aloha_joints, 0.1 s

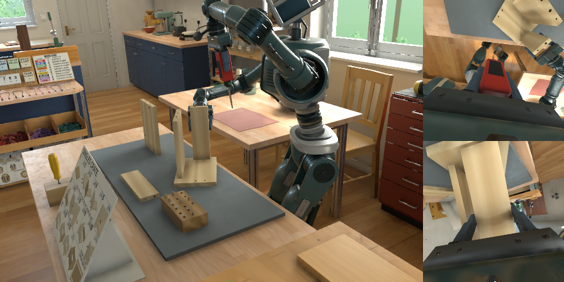R joints 40 45 -56 104 -69 49 116, 420 -38 178, 0 91 -41, -100 0 0, 75. L joints 139 38 -102 109 -39 96 94, 308 120 463, -15 -4 -99, 40 -92 -2, 42. Torso joints 439. Base. Camera 311 1535 737, 4 -93 -37, -100 -2 -5
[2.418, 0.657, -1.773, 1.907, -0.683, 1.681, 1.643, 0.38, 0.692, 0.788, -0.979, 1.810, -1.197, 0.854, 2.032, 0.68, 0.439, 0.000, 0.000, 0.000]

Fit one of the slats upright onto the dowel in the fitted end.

[2.419, 0.657, -1.772, 1.902, -0.682, 1.685, 1.641, 0.29, 0.703, 0.787, -0.998, 1.815, -1.228, 0.852, 2.059, 0.59, 0.439, 0.000, 0.000, 0.000]
